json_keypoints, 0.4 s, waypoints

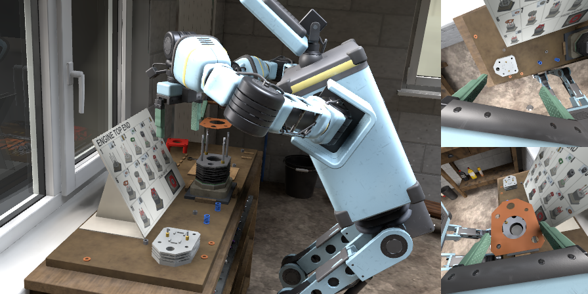R 419 -126 270, 0 77 -64, 100 0 0, 103. L 439 328 341, -1 0 -100, -51 -86 0, 110. Base. Camera 128 1473 665, 16 -94 -29, -98 -19 7
{"right": {"points": [419.7, -218.5, 346.7, 357.7, -126.7, 269.9, 480.7, -126.2, 269.6]}, "left": {"points": [440.0, 328.0, 461.4, 406.1, 271.8, 341.7, 472.3, 383.7, 341.1]}, "base": [0.0, 0.0, 0.000]}

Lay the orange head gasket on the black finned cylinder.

{"right": {"points": [413.4, -176.0, 337.2, 356.5, -83.8, 260.8, 469.5, -83.5, 260.6]}, "left": {"points": [439.9, 328.3, 461.2, 406.1, 272.2, 341.5, 472.2, 384.1, 340.9]}}
